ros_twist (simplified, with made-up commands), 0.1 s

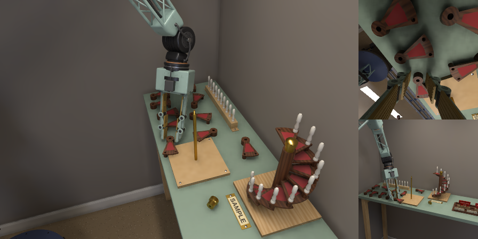R 813 60 31, -24 -33 -91, 81 -58 0, 44. Base. Camera 696 -617 652, 17 76 -63, 96 -27 -7

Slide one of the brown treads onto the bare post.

twist: {linear: {x: 0.000, y: 0.000, z: 0.000}, angular: {x: 0.00, y: 0.00, z: 0.00}}
gripper: {position: 0.044}
cmd_vel: {linear: {x: 0.000, y: 0.000}, angular: {z: 0.00}}
